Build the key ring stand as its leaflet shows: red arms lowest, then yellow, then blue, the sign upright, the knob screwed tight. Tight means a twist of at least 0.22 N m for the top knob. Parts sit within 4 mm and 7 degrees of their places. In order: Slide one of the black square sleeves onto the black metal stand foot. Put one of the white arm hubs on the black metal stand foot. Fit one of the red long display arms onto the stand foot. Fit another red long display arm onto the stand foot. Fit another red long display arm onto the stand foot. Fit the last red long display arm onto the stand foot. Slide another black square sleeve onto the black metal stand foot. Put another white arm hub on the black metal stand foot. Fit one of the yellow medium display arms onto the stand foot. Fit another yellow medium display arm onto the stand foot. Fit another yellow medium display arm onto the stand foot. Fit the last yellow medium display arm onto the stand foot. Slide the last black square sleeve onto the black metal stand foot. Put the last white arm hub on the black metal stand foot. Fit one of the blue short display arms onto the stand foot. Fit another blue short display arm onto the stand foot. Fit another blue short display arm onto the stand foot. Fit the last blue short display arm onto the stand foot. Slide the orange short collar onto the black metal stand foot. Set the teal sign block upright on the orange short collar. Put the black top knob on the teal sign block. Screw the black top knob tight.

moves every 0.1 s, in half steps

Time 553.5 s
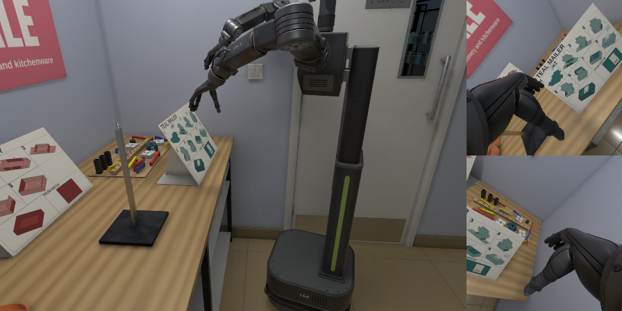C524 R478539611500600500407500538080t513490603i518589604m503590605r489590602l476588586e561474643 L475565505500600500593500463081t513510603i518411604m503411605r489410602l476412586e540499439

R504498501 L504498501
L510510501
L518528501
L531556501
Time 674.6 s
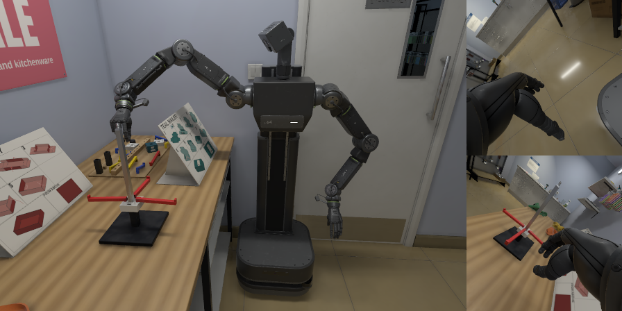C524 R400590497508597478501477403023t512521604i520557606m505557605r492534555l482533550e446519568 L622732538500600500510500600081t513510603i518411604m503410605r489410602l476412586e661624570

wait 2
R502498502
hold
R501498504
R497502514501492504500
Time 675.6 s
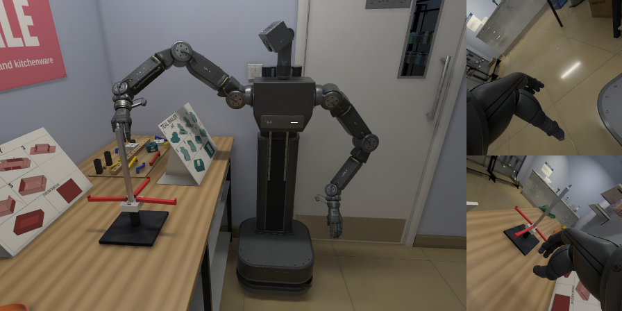C524 R398592503505598483517482403023t512521604i520557606m505557605r492534555l482533550e444520568 L622732538500600500510500600081t513510603i518411604m503410605r489410602l476412586e661624570

R486526571513456517500
R488528575515454517500
R491530578515454515500
R493532580517454516500
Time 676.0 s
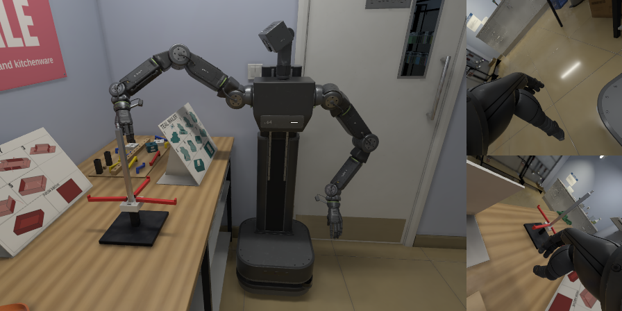C524 R396597515500600491541492409023t512521604i520557606m505557605r492534555l482533550e442523570 L622732538500600500510500600081t513510603i518411604m503410605r489410602l476412586e661624570

R494536584517454516500e492510500
R495540589517454516500
R497542591520456514500
R498546595520456512500
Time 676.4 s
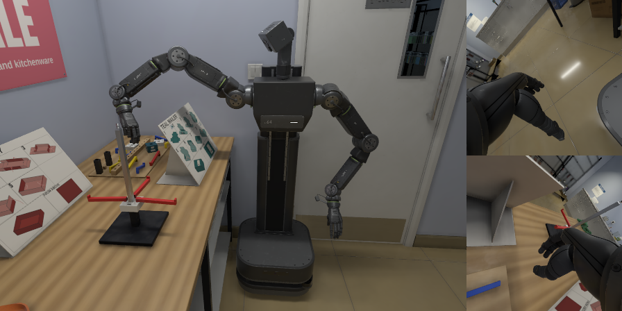C524 R394603529492600499563504422023t512521604i520557606m505557605r492534555l482533550e441525571 L622732538500600500510500600081t513510603i518411604m503410605r489410602l476412586e661624570

R501548600522456512500
R504550605522454510500
R508552607522454510500
R512554610523454508500
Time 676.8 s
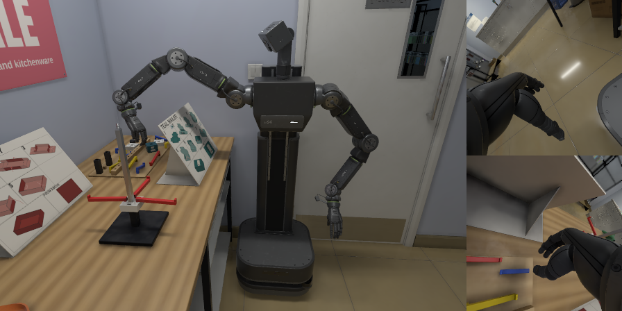C524 R395612545486599508579516441023t512521604i520557606m505557605r492534555l482533550e440526573 L621732538500600500510500600081t513510603i518411604m503410605r489410602l476412586e661624570

R513554612525456507500
R517550611528456503500
R518544607529458499500
R518534595529460495500
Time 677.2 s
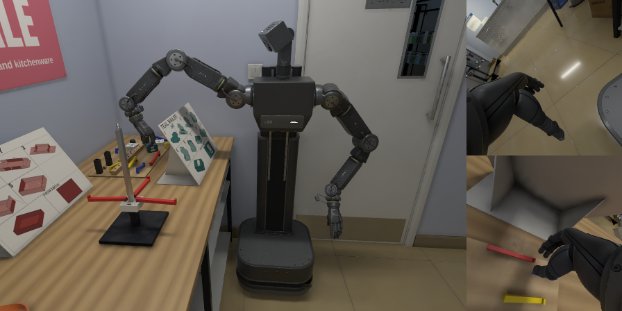C524 R397620563480596517590525465023t512521604i520557606m505557605r492534555l482533550e439527573 L622732538500600500510500600081t513510603i518411604m503410605r489410602l476412586e661624570

R519522581530464493500
R516508556528468493500
R513494537526474493500
R509486518522480492500
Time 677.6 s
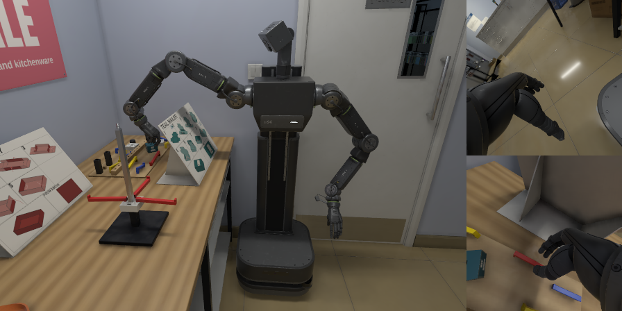C524 R399622574480594528596525486023t512521604i520557606m505557605r492534555l482533550e439527571 L622732538500600500510500600081t513510603i518411604m503410605r489410602l476412586e661624570

R507484507516486493500e504500470
R504488503e502500478
Re500500488
hold
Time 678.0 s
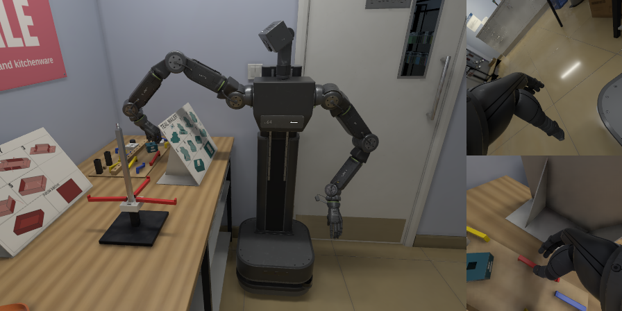C524 R400620575481593533597522493023t512521604i520557606m505557605r492534555l482533550e439527567 L622732538500600500510500600081t513510603i518411604m503410605r489410602l476412586e661624570

hold
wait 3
R504498499
hold
hold
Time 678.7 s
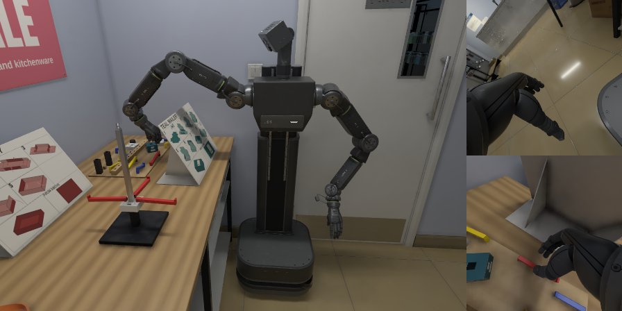C524 R400620575481593533597522493023t512521604i520557606m505557605r492534555l482533550e439527567 L622732538500600500510500600081t513510603i518411604m503410605r489410602l476412586e661624570

hold
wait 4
R501506504494500497500
R501512506489498494500
R500518510481498492500
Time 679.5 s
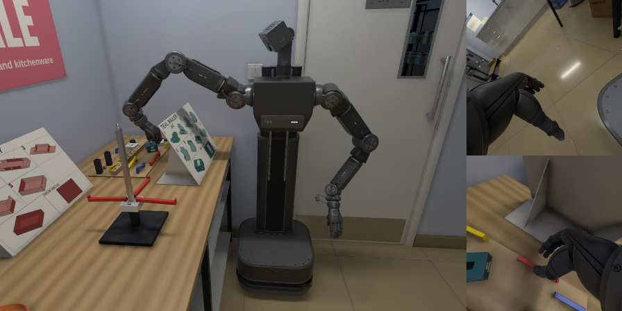C524 R400621575483594529598520493023t512521604i520557606m505557605r492534555l482533550e439528568 L622732538500600500510500600081t513510603i518411604m503410605r489410602l476412586e661624570

R502522513478498490500
R501524515476498489500
R502524513474498489500
R500526512472498488500
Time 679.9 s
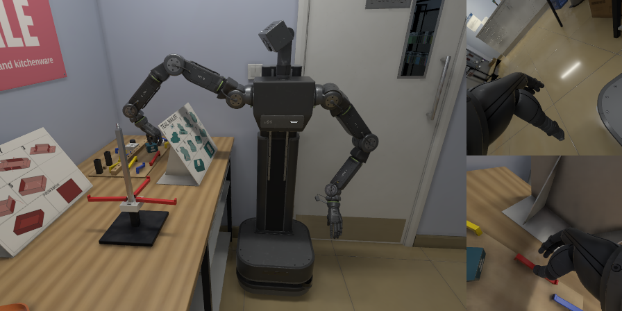C524 R400626577488598516599513492023t512521604i520557606m505557605r492534555l482533550e437531574 L622732538500600500510500600081t513510603i518411604m503410605r489410602l476412586e661624570

R499526514472498488500
R501528515472498488500
R501528515474498489500
R502530513476498489500
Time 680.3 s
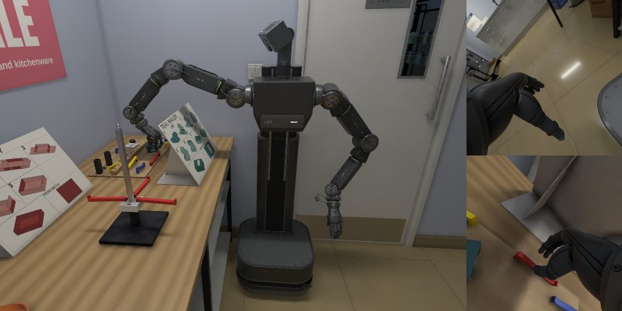C524 R400630578495600500599505491023t512521604i520557606m505557605r492534555l482533550e434536580 L622732538500600500510500600081t513510603i518411604m503410605r489410602l476412586e661624570

R500530510480498490500
R500534508483498493500
R501540504489498496500
R502542502493500497500
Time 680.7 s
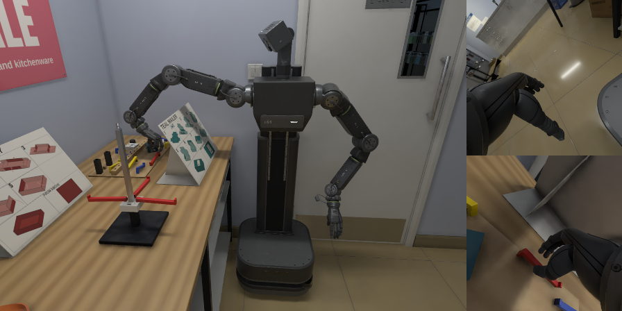C524 R400636579499600491600500492023t512521604i520557606m505557605r492534555l482533550e432543583 L622732538500600500510500600081t513510603i518411604m503410605r489410602l476412586e661624570

R502538502496500499500
R502526500
hold
hold
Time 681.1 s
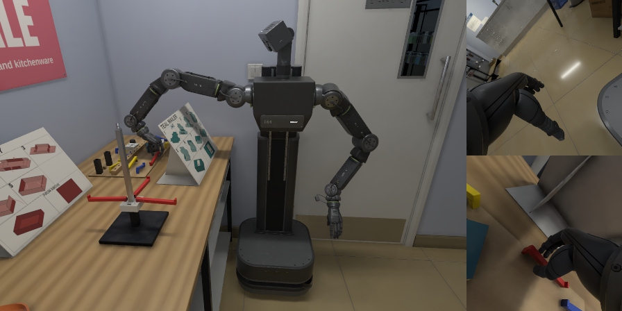C524 R400640579499599490600500492023t512521604i520557606m505557605r492534555l482533550e431547583 L621732538500600500510500600081t513510603i518411604m503410605r489410602l476412586e661624570

hold
hold
Rt501509500i498493500m498491500
hold
Rt501507500i498492500
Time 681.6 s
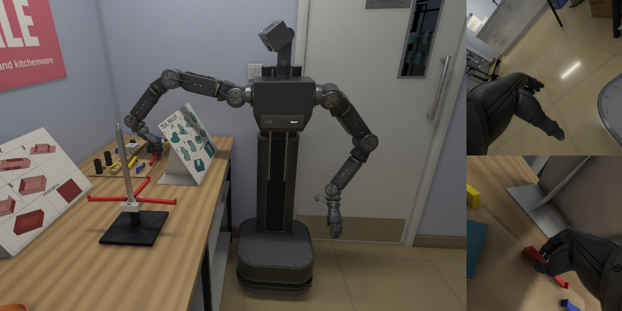C524 R400640579499599490600500492011t513528605i518552606m503550606r492534555l482533550e431547583 L622732538500600500510500600081t513510603i518411604m503410605r489410602l476412586e661624570

Rt500503500
Rt500504499i500496499m501496498
Rt500506499i500494499m501495498
Rt500508498i500493498m501494497
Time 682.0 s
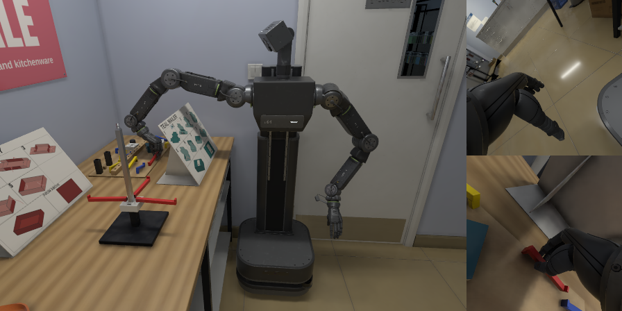C524 R400640579499599490600500492008t513527605i518549606m504548605r492534555l482533550e431547583 L622732538500600500510500600081t513510603i518411604m503410605r489410602l476412586e661624570

Rt500509497i500492497m500494497
Rt500511496
Rt500513496
hold
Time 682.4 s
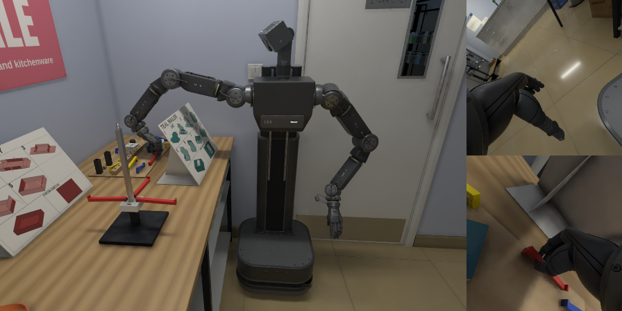C524 R400640579499599490600500492007t513527605i518548605m503547605r492534555l482533550e431547583 L621732538500600500510500600081t513510603i518411604m503410605r489410602l476412586e661624570

hold
R502480500
R502462500
R502452500500504502500
R502452498499510504500
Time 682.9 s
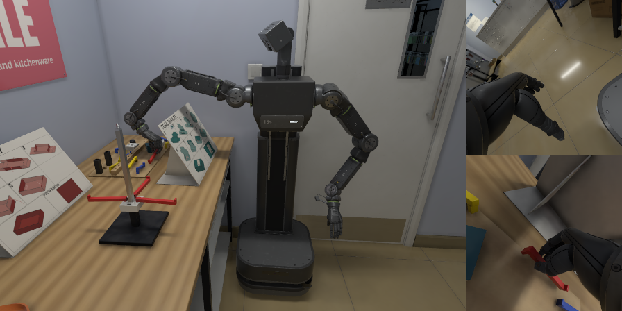C524 R400636579499599490600500492007t513528605i518548605m503547605r492534555l482533550e432544583 L621732538500600500510500600081t513510603i518411604m503410605r489410602l476412586e661624570

R499452496500518508500
R496446489500526512500
R492434478499532516500
R488418465499536518500
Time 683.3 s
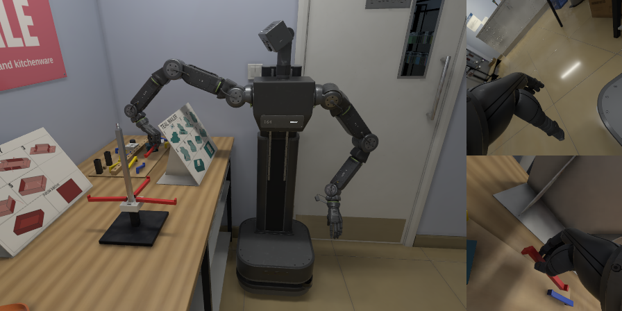C524 R399628578492599491598506479007t513528605i518548605m503547605r492534555l482533550e435536584 L621732538500600500510500600081t513510603i518411604m503410605r489410602l476412586e661624570

R487402449498538520500
R490390435496536520500
R500384427497530518500
R511380423497524516500
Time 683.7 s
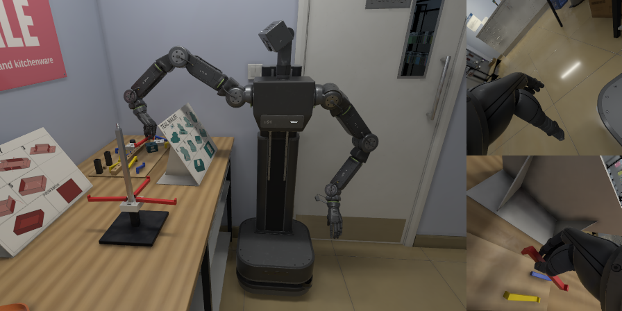C524 R397612569479598493590516461007t513528605i518548605m503547605r492534555l482533550e443522583 L622732538500600500510500600081t513510603i518411604m503410605r489410602l476412586e661624570

R523380423496518511500
R535382423496514509500
R547386425497510507500e569438523
R559388428497506506500e556468590
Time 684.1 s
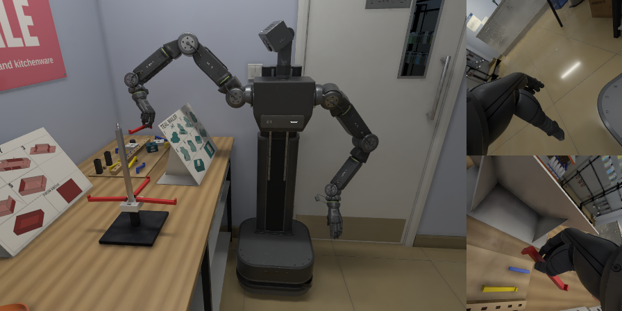C524 R401593556472596494585522452007t513528605i518548605m503547605r492534555l482533550e454510580 L622732538500600500510500600081t513510603i518411604m503410605r489410602l476412586e661624570

R568390432e540500634
R573390439495500503500e525522637
R580394444495498503500e517530615
R588400446495494503500e512528586
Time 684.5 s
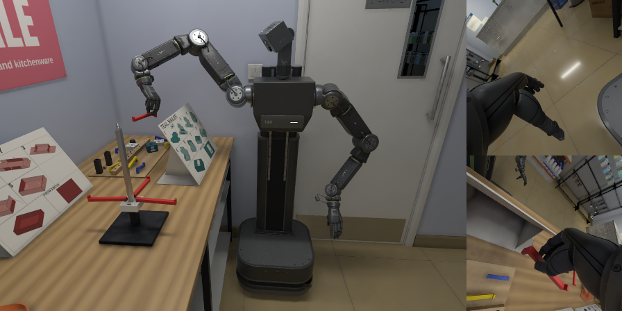C524 R412576545471595493585522451007t513528605i518548605m503547605r492534555l482533550e460510599 L622732538500600500510500600081t513510603i518411604m503410605r489410602l476412586e661624570

R598410445496490501500e508524563
R607418449496488499500e504522545
R615432453497484495500e491528537
R618446459497480493500e478538530
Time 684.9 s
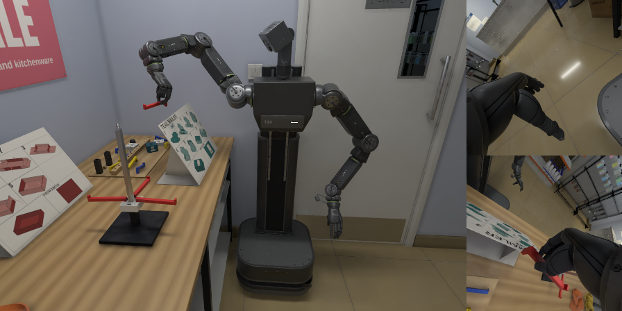C524 R428563536471595490587522456007t513528605i518548605m503547605r492534555l482533550e462513608 L622732538500600500510500600081t513510603i518411604m503410605r489410602l476412586e661624570

R612468466495476493500e471542523
R603490473496474491500e462548517
R589514482496472491500e463546511
R576536488496472489500
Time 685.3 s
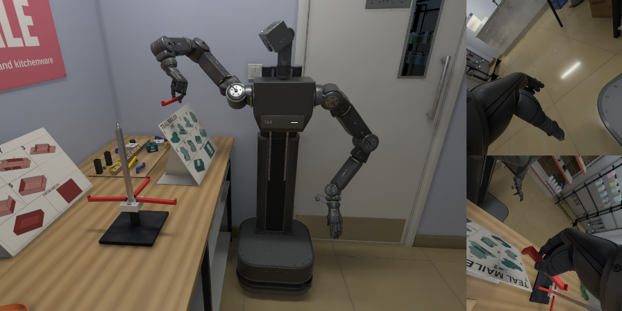C524 R445560531476596484593518467007t513528605i518548605m503547605r492534555l482533550e457519611 L622732538500600500510500600081t513510603i518411604m503410605r489410602l476412586e661624570

R560562495496470489500
R547580499496470489500
R530590502496472489500
R517590505496476491500e476530499
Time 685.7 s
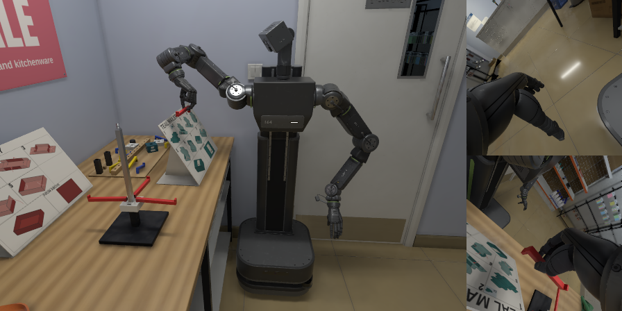C524 R453571530484596479598513482007t513528605i518548605m503547605r492534555l482533550e452526612 L622732538500600500510500600081t513510603i518411604m503410605r489410602l476412586e661624570

R507582507496480491500e480524498
R503566507497484493500
R501544506
hold
